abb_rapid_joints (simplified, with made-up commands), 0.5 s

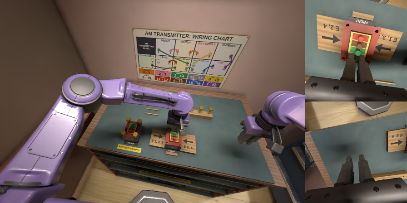R joints 153 90 36 131 -44 -119 87, 370 -340 202, 1 0 -100, 10 100 0, 17. L joints 105 0 66 84 -49 -81 95, 451 -82 102, 0 0 -100, 10 100 0, 11. Torso joints 763. Base. Head 5 48. Camera 129 7 662, 67 6 -74, 9 -100 0
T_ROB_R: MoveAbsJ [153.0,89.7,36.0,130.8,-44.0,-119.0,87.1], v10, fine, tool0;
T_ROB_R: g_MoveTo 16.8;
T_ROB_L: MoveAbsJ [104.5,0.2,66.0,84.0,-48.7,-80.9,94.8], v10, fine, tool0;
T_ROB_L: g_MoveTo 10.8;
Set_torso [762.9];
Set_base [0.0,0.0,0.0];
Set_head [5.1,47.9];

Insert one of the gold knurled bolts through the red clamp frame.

T_ROB_R: MoveAbsJ [153.1,89.0,36.0,130.5,-43.7,-118.6,87.0], v10, fine, tool0;
T_ROB_L: MoveAbsJ [104.9,0.2,66.2,83.9,-48.2,-81.3,94.7], v10, fine, tool0;
T_ROB_L: g_MoveTo 25.8;
